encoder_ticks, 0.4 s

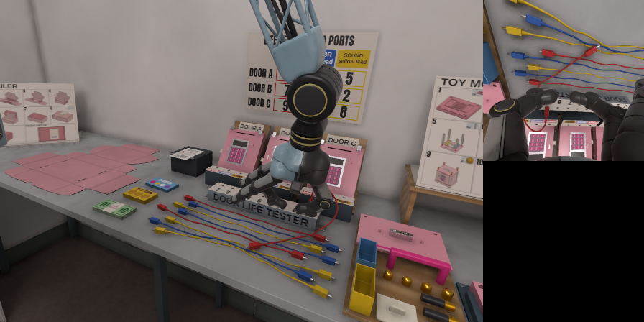R joints -42 51 -24 110 -107 -32 -6, 645 307 94, 7 26 -96, -83 54 9, 19, tips 0 -22 158, 30 125 157, 0 20 160, -30 125 157. Torso joints 589. Base. Camera 375 -188 402, 27 90 -34, 96 -27 5
1570,2631,1770,3299,835,1689,1979,19,0,-22,158,30,125,157,0,20,160,-30,125,157,589,0,0,2048

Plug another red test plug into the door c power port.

1450,2673,1644,3265,652,1580,2265,20,0,-22,158,30,125,157,0,20,160,-30,125,157,590,0,0,2048
